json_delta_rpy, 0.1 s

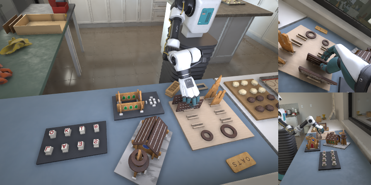R 635 -305 77, 0 21 -98, 100 3 1, 17, tips 15 31 124, 24 63 125, 6 63 125, -10 40 66, -21 39 59. Base. Camera 1072 -681 624, -69 17 -70, 20 98 4

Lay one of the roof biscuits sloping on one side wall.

{"arm": {"position": {"x": 0.0, "y": -0.2, "z": -0.6}}}
